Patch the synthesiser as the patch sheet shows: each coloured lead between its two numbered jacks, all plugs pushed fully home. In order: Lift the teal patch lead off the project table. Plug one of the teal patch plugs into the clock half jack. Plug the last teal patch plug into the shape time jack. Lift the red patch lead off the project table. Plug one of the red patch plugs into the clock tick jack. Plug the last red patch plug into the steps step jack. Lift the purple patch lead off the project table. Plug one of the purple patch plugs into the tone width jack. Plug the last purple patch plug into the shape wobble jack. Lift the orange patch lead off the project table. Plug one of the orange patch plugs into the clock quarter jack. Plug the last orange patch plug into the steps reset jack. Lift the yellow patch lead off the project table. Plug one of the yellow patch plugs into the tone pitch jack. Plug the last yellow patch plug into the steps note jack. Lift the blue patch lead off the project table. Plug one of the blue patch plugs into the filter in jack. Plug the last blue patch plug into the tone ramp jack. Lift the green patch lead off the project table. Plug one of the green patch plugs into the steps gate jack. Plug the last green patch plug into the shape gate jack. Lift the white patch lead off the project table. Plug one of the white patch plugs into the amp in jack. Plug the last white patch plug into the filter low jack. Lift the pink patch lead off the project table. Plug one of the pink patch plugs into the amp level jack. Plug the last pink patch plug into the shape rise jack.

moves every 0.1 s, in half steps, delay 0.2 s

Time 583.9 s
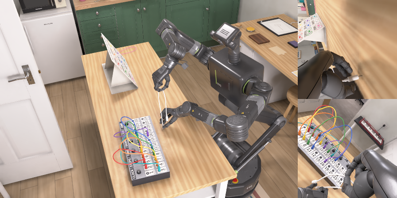C539 R501731549500600500412500452000t517539608i519551608m506545562r490543556l478542551e512689640 L501793549433570474523486404024t515473624i524434625m506434625r490460566l479461560e583735479

L502500501
hold
hold
hold
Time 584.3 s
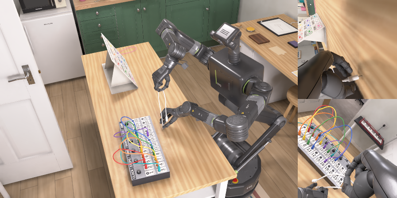C539 R501731549500600500412500452000t517539608i519551608m506545562r490543556l478542551e512688640 L501793549433570474523486404024t515473624i524434625m506434625r490460566l479461560e583735479

hold
hold
hold
hold
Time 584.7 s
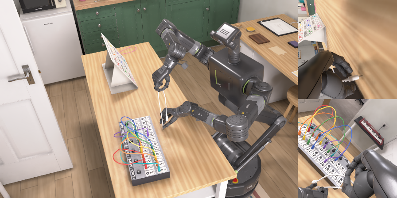C539 R501731549500600500412500452000t517539608i519551608m506545562r490543556l478542551e512688640 L501793549433570474523486404024t515473624i524434625m506434625r490460566l479461560e583735479

hold
hold
hold
hold
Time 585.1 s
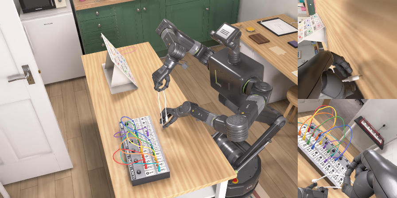C539 R501731549500600500412500452000t517539608i519551608m506545562r490543556l478542551e512688640 L501793549433570474523486404024t515473624i524434625m506434625r490460566l479461560e583735479

hold
Lt500499500i500502500m500502500
Lt500496500i500505500m500505500
Li500505500
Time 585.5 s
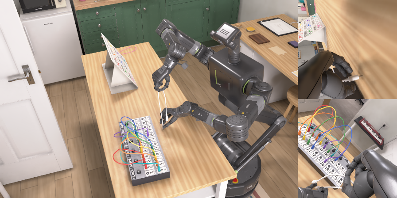C539 R501731549500600500412500452000t517539608i519551608m506545562r490543556l478542551e512688640 L501793549433570474523486404024t515473624i524434625m506434625r490460566l479461560e583735479

Lt500496500i500505500m500505500
Lt500496500i500505500m500505500
Lt500496500i500505500m500505500
Lt500496500i500506500m500505500
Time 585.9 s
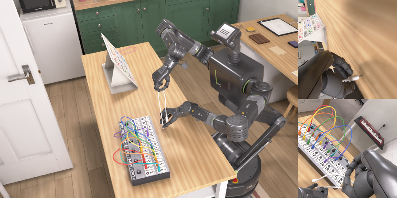C539 R501731549500600500412500452000t517539608i519551608m506545562r490543556l478542551e512688640 L501793549433570474523486404014t515469624i524439626m506439625r490460566l479461560e583735479

Lt500496500i500506500m500505500
Lt500501500i500501500m500505500
Lt500498499i499503499m500501499
Lt501491498i499506498m500504498r500500499l500500499
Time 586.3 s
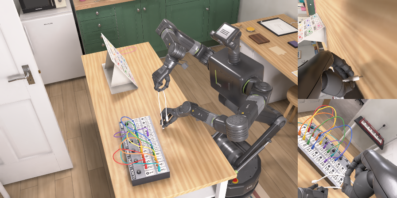C539 R501731549500600500412500452000t517539608i519551608m506545562r490543556l478542551e512688640 L501793549433570474523486404007t515466625i524444626m506444626r490460566l479461560e583735479

Lt501486496i498508497m500505497r500500497l500500497
hold
Li498506498r500500497l501500497
Lr500500497l501499498
